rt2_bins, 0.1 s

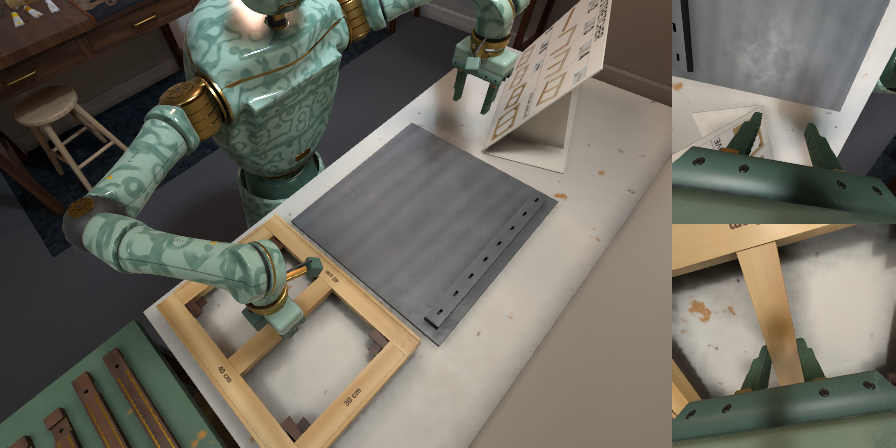R 568 -388 39, 0 -1 -100, 100 0 0, 35. L 536 218 153, -1 -1 -100, -100 0 1, 60. Base. Camera 835 -447 688, -44 36 -82, 70 71 -7

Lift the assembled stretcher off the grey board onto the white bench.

0 128 127 124 127 128 129 255 128 128 128 128 128 128 116 128 128 128
